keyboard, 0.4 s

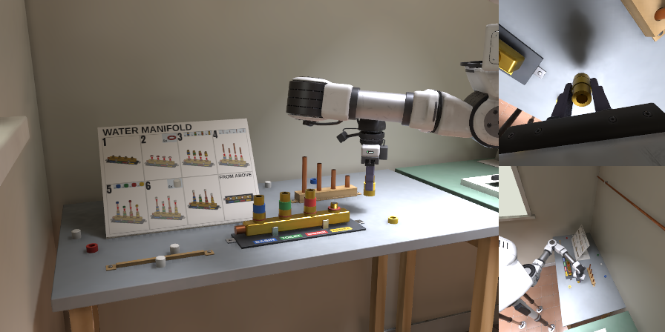R 336 391 1324, 0 100 0, 28 0 96, 30. Base. Camera 1292, 0 24 97, 100 2 0

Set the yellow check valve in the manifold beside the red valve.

> a19 r8 s18 q42 x29
